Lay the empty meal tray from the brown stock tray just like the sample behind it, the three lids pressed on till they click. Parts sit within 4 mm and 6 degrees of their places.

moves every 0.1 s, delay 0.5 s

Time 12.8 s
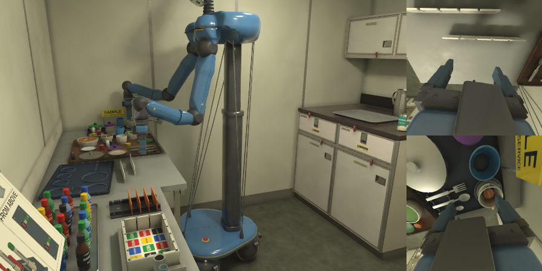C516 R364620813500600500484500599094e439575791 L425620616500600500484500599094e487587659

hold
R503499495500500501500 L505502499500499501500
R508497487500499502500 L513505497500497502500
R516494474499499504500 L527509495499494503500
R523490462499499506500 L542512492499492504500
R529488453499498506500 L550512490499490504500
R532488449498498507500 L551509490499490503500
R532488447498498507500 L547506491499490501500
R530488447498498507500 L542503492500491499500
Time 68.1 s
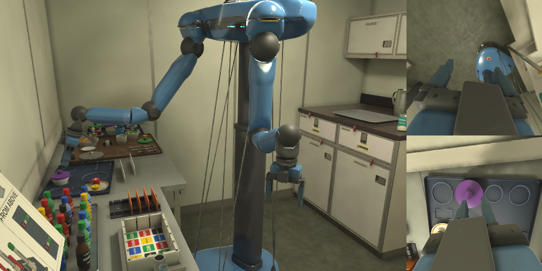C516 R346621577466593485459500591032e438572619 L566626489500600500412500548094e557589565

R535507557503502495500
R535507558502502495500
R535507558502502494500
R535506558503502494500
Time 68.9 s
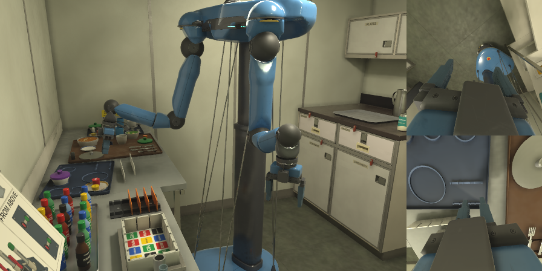C516 R376625626480598492464500593026e465587639 L566626489500600500412500548094e557589565

R532505552503501495500
R528505546503502495500
R524505539502502496500
R520504533501501496500
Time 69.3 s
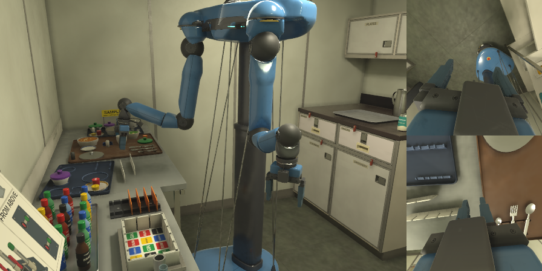C516 R392627650488599496467500594026e476588643 L566626489500600500412500548094e557589565

R515503526501500497500
R511502520501500498500
R508502513
R506501509501501499500
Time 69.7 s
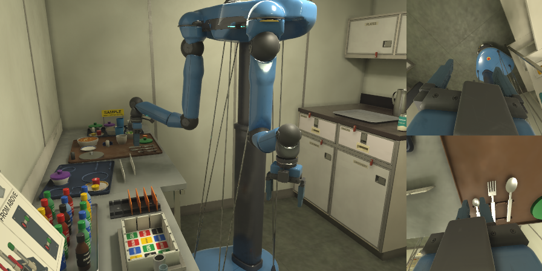C516 R406629672495600498469500595026e481589644 L566626489500600500412500548094e557589565

R504500505
R502500503
hold
hold
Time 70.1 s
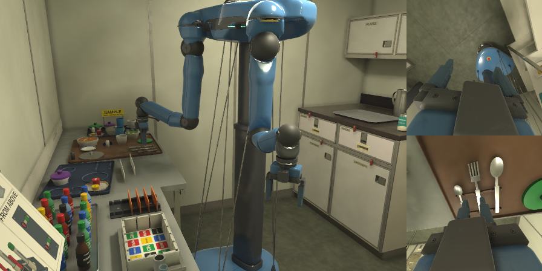C516 R413631684499600499469501595026e481589645 L566626489500600500412500548094e557589565

hold
hold
hold
R499499499
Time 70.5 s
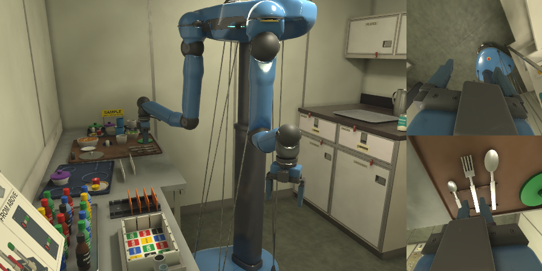C516 R415631687500600500470500595026e481589645 L566626489500600500412500548094e557589565

hold
R500500500
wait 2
R500509500500499500500
R500518501
R500521501500499500500
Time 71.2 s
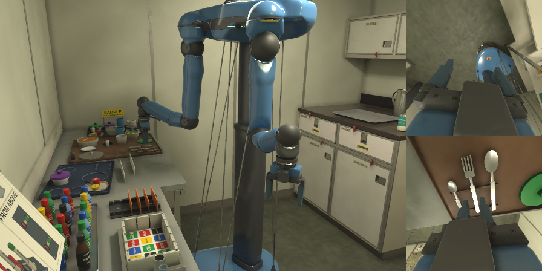C516 R414631686500600500470500595026e481589645 L566626489500600500412500548094e557589565

R500519500
R500512500
R500506500
hold
hold
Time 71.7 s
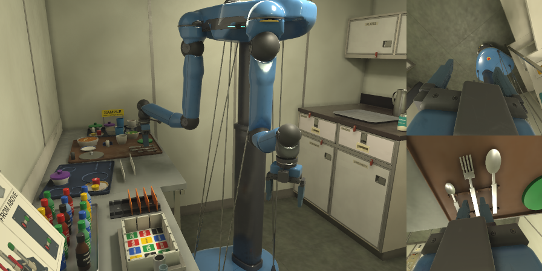C516 R414636687500600500469500595026e481589645 L566626489500600500412500548094e557589565

R500499500500500500483
R500500500
hold
hold
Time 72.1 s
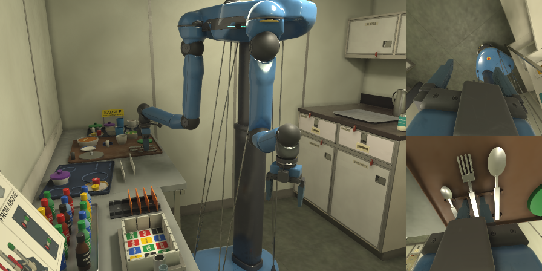C516 R414641687500600500469500595026e482589644 L566626489500600500412500548094e557589565

hold
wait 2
R500500500500500500497
hold
hold
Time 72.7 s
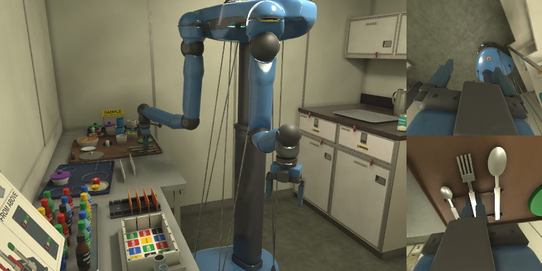C516 R414641687500600500469500595011e482589644 L566626489500600500412500548094e557589565

R500491500
R498480498
R490469490
R480465480500501500500
R469478468
R461495458500502499500
R459504452500502499500
R461505450500502500500
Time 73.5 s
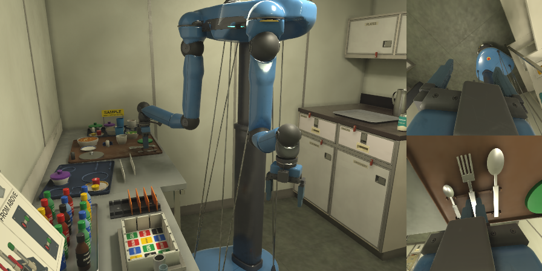C516 R414639687500600500469500595011e482589645 L566626489500600500412500548094e557589565

R466506448499502501500
R470506446499503501500
R473506444
R476506442499502500500
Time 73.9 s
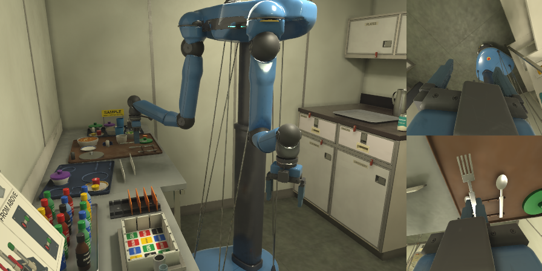C516 R402628673500600500471500596011e474588646 L566626489500600500412500548094e557589565

R480506442499502500500
R483506443499502501500
R487505449499502501500
R491504457500502500500
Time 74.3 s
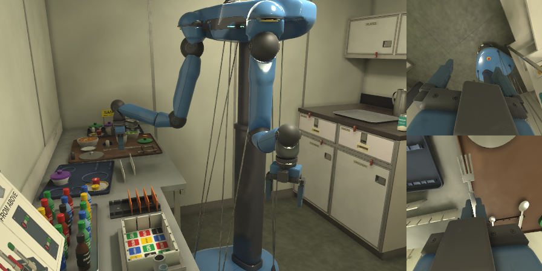C516 R386630651500600501474499597011e464586644 L566626489500600500412500548094e557589565

R494503466
R496502473
R497501481
R498501488499501500500
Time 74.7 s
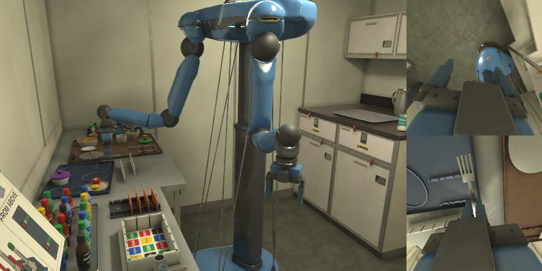C516 R376633626500600500477500597011e455583637 L566626489500600500412500548094e557589565

R499501494
R500500497
hold
hold
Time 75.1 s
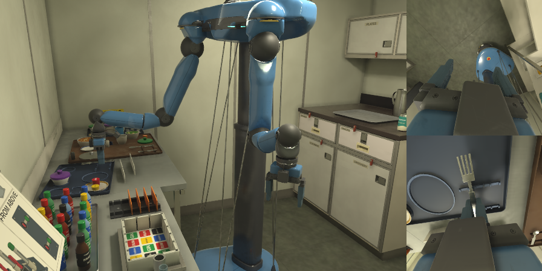C516 R373634611500600501478499598011e450581631 L566626489500600500412500548094e557589565

hold
R500507500
R500513501
R500514501
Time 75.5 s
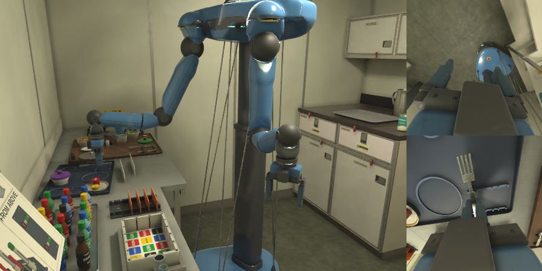C516 R373635606500600500479500598011e449580630 L566626489500600500412500548094e557589565

R500511500
R500507500
R500503500500500501509
hold
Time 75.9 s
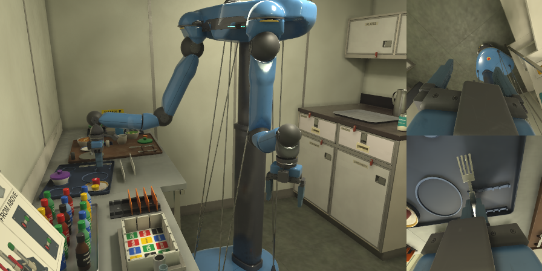C516 R373637606500600500479500598011e449580630 L566626489500600500412500548094e557589565

hold
hold
hold
hold
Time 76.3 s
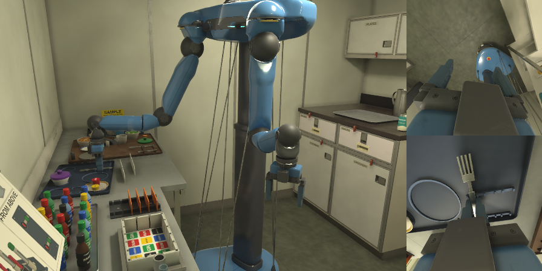C516 R372641606500600500479500598011e449580630 L566626489500600500412500548094e557589565

R501491500
R502480503
R506469514500499500500
R511465528500499500506
R517477543500499500500
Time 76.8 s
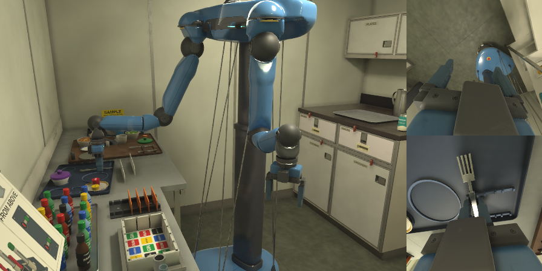C516 R372641606500600500479500598020e449580630 L566626489500600500412500548094e557589565

R522492554500498499500
R523501559500498499500
R523503560500498500500
R524504559501498500500
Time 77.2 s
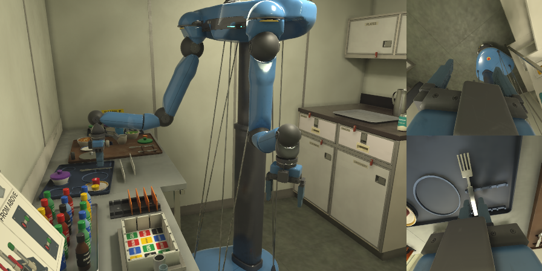C516 R374633609499600500479500598020e451581631 L566626489500600500412500548094e557589565

R524504559501498500500
R524503559501498499500
R523503560501498499500
R523504559501498500500
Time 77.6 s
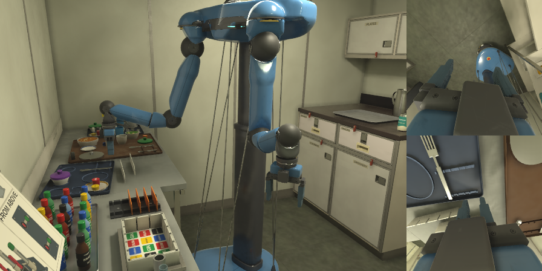C516 R382627630500600499476501597026e460585639 L566626489500600500412500548094e557589565

R523504557501498500500
R521503552
R518502546501499500500
R515502539
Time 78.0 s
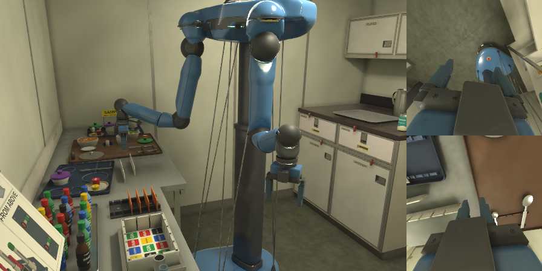C516 R393629656500600499473501596026e470588644 L566626489500600500412500548094e557589565

R512502532501499500500
R509502525
R507501519500499499500
R505500513
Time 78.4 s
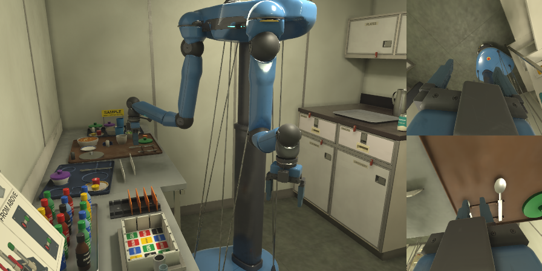C516 R403630680500600499471500596026e474588647 L566626489500600500412500548094e557589565

R503500509
R502500505
R501500503
hold
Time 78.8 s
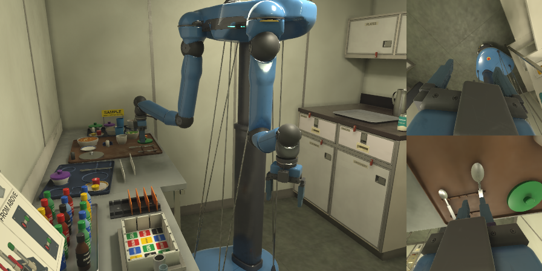C516 R408631693499600500470500595026e474588650 L566626489500600500412500548094e557589565

hold
hold
R500509500
R500518500
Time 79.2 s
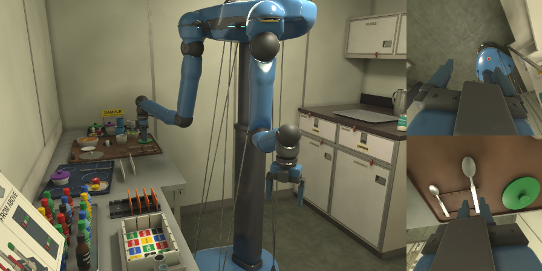C516 R411631698500600499469501595026e473588651 L566626489500600500412500548094e557589565

R500521500
R500519500
R500513500
R500506500
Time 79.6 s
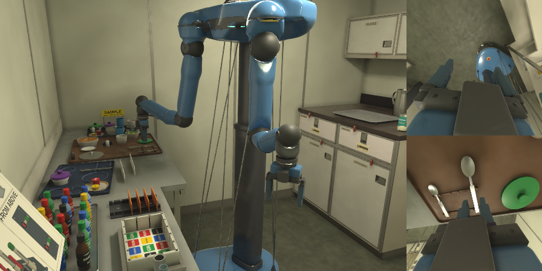C516 R410632699500600500469500595026e473588652 L566626489500600500412500548094e557589565

hold
hold
R501500500501500501483
hold
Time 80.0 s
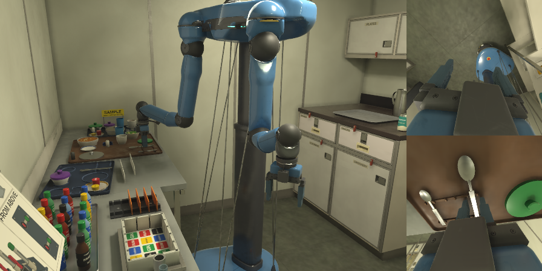C516 R411640699500600500469501595026e474588651 L566626489500600500412500548094e557589565

R500500500500500500500
hold
hold
hold
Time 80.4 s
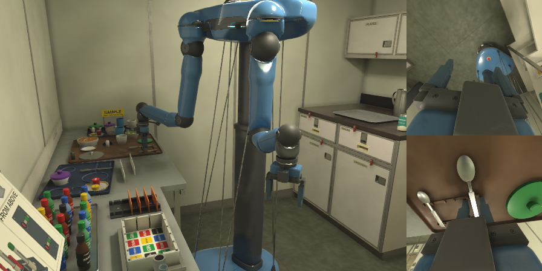C516 R410641699500600500469500595026e474588651 L566626489500600500412500548094e557589565

R500500500500500500497
hold
hold
R500491499
R498480497
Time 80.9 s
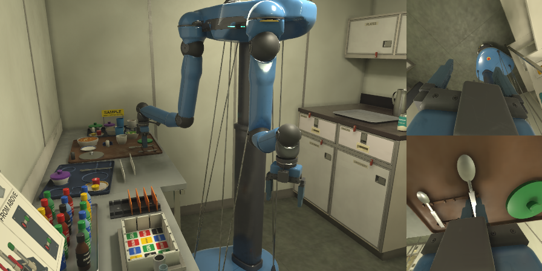C516 R410641699500600500469500595011e475588651 L566626489500600500412500548094e557589565

R490469489
R480465478500501500500
R469478466
R462495457500502500500
R461504451499502500500
R463505448499502500500
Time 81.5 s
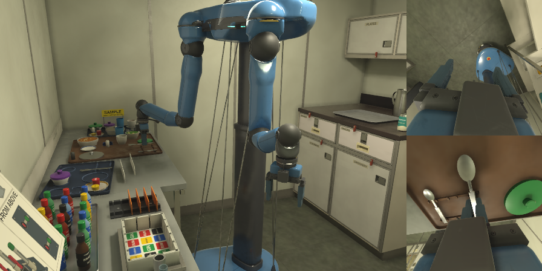C516 R410637698500600500469500595011e474588651 L566626489500600500412500548094e557589565

R467506445499502500500
R471506444500502500500
R475506442500502501500
R478506441499502501500
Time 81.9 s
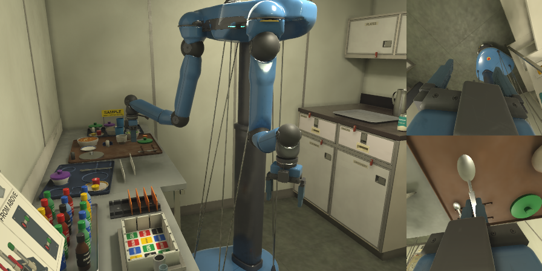C516 R396628682500600501471499596011e468587650 L566626489500600500412500548094e557589565

R481505441499502500500
R484505442499502500500
R488505447499502501500
R492505454
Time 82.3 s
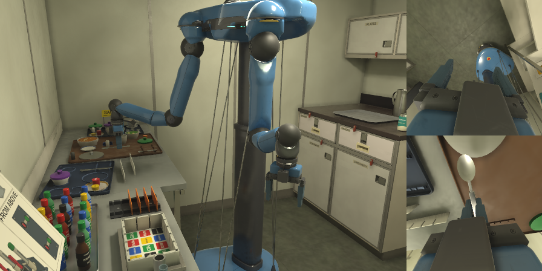C516 R381631658500600501474499597011e460585646 L566626489500600500412500548094e557589565

R495504464500501500500
R496502473500501500500
R498501481
R499501487
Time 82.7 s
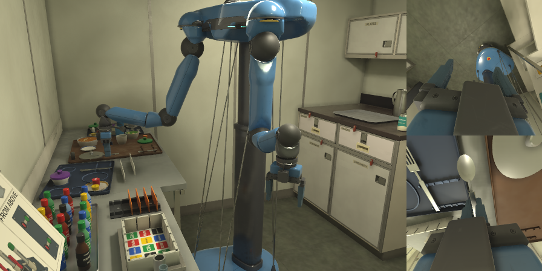C516 R373633632500600501477500597011e453583640 L566626489500600500412500548094e557589565

R499500493
R499500497
R500500499499501500500
hold
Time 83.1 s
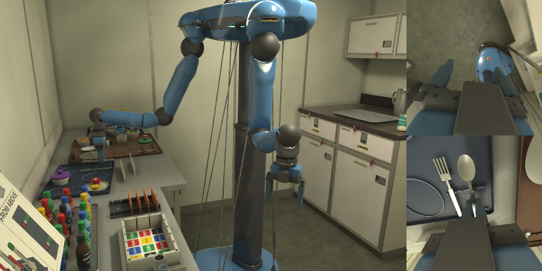C516 R371634619500600501479499598011e449581634 L566626489500600500412500548094e557589565

hold
hold
R500506501
R500513501
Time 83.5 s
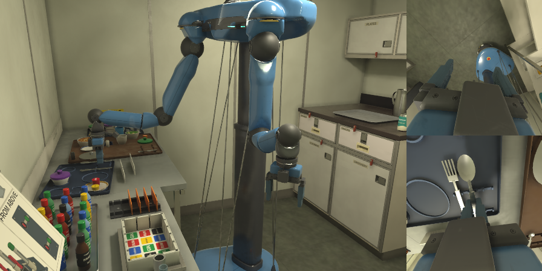C516 R371635615500600500479500598011e449580633 L566626489500600500412500548094e557589565

R501514501
R501511500
R500506500
R500502500500500500509
hold
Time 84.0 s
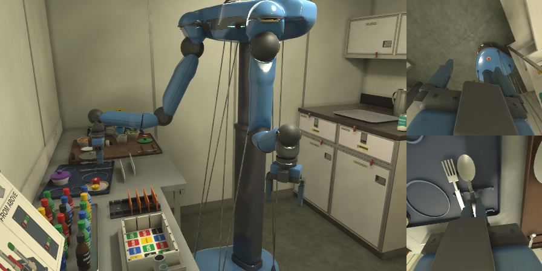C516 R371636615500600500479500598011e449580633 L566626489500600500412500548094e557589565

R500500500
hold
hold
hold
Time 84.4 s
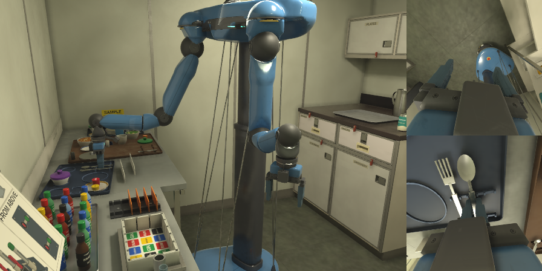C516 R371641615500600500479500598011e449581633 L566626489500600500412500548094e557589565

R500490500
R502479503
R511469514500499500500
R522466527500498500500
R532478540500497500500
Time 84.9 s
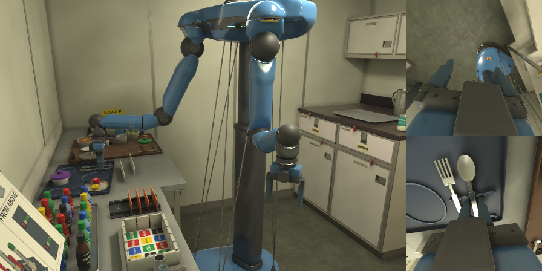C516 R371641615500600500479500598020e449581633 L566626489500600500412500548094e557589565

R539494548500497500500
R543503552501497500500
R542505553501497499500
R542505552500497499500
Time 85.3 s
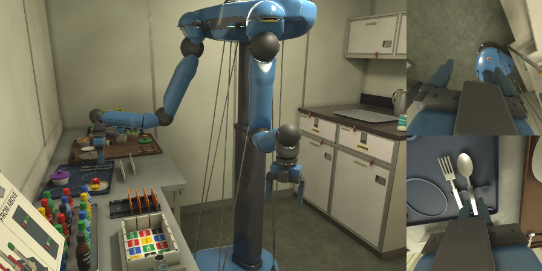C516 R373633618500600500479500598020e451582634 L566626489500600500412500548094e557589565

R541505551
R538504547501498500500
R534504543501497499506
R529504536501497499500
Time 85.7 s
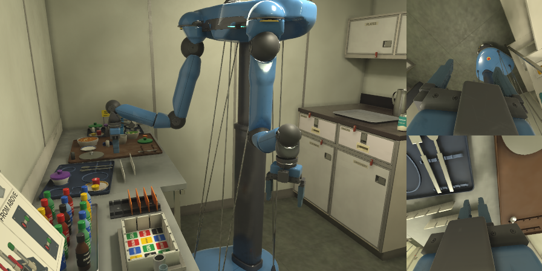C516 R389628637499600500475500597020e467587641 L566626489500600500412500548094e557589565

R524503530
R519502524501499500500
R514502518
R510502512
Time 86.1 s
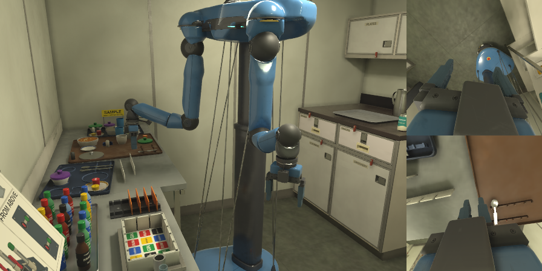C516 R406629658499600499471500596020e483589642 L566626489500600500412500548094e557589565

R507500509
R504500505
R502500502500499500500
R500500501
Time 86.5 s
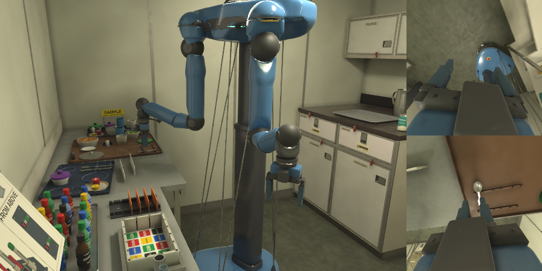C516 R417631672499600500468500595026e489589640 L566626489500600500412500548094e557589565

hold
hold
hold
R500509500500501499500
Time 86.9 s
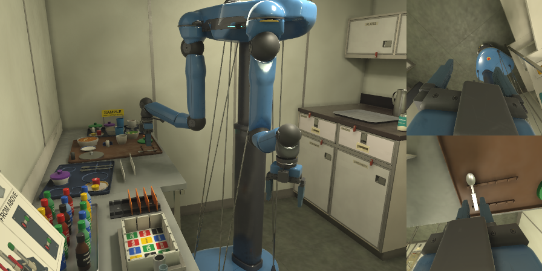C516 R420631676499600500468500595026e490589640 L566626489500600500412500548094e557589565

R500518499
R500521499500501500500
R500519500
R501513500
R501506500
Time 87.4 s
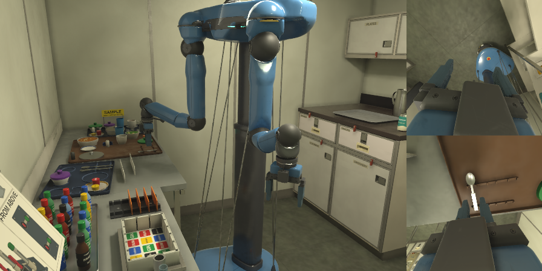C516 R420631676499600500467500595026e490589640 L566626489500600500412500548094e557589565

hold
R500500500
R500500500500500500483
hold
